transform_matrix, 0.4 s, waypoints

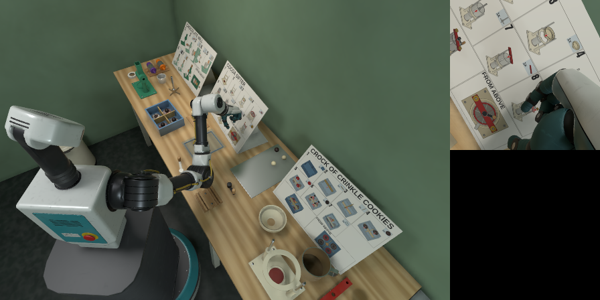R 522 -446 173, -11 -14 -98, 81 -59 0, 20, tips 15 22 124, 15 72 125, 6 43 74, -10 40 66, -21 39 59. Base. Camera -317 -453 1072, 60 3 -80, 5 -100 0
matrix: 0.577 0.810 -0.106 0.522 0.797 -0.587 -0.143 -0.446 -0.178 -0.002 -0.984 0.173; gripper: 0.020; thumb: 0.015 0.022 0.124; index: 0.015 0.072 0.125; middle: 0.006 0.043 0.074; ring: -0.010 0.040 0.066; little: -0.021 0.039 0.059
base: 0.000 0.000 0.000

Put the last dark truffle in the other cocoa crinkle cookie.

matrix: 0.727 0.670 -0.150 0.453 0.664 -0.741 -0.094 -0.522 -0.174 -0.031 -0.984 0.170; middle: 0.006 0.044 0.073
